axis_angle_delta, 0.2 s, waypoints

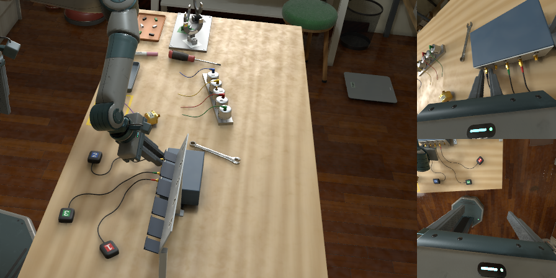R 446 -275 390, 0 0 -100, 0 -100 0, 128. L 683 145 34, 42 45 -79, 17 -89 -41, 14. Camera 1086 -1056 1136, -17 76 -63, 96 27 8

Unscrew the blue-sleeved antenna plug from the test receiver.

right position: 0.0 0.0 0.0; rotation: 0.81 -0.22 -0.55 0.1
left position: -0.1 -0.2 0.1; rotation: 0.98 0.20 0.09 1.9; gripper: 0.1
